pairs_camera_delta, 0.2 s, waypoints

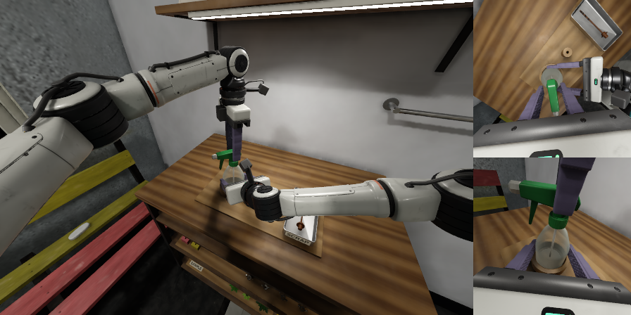R -11 82 594, -31 -8 95, 94 -21 28, 78. L -11 -16 523, 0 81 59, 38 55 -75, 44. Base. Head 10 36. Camera 486, 0 -81 -59

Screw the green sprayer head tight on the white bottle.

R: position x=+0 y=+0 z=+0 rotation rx=+0.0 ry=-0.1 rz=+0.0 grip=-4 | L: position x=+0 y=+2 z=+1 grip=-40 | head pan=+0.1 tilt=+0.0
